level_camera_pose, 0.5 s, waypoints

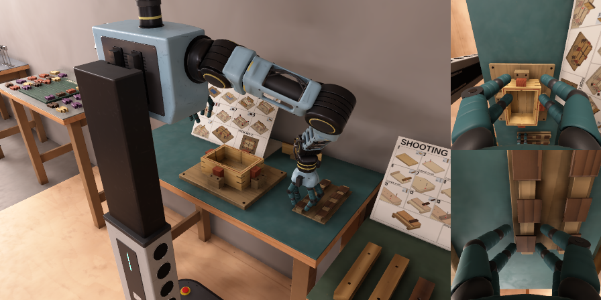R 236 754 971, 0 100 0, 77 0 -64, 44, tips 19 -30 131, 19 30 131, -19 23 134, -19 -23 133. L -122 567 1298, 0 100 0, 65 0 76, 44, tips 19 30 131, 19 -30 131, -19 -30 131, -19 30 131. Base. Camera 781, -2 49 87, 100 4 0
R559688493500600500577500436044t500500500i500500500m500500500r500500500 L470642574500600500565500576044t500500500i500500500m500500500r500500500 B500500500

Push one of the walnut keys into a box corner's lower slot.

R557682498500600500570500428044m500490498r500509498
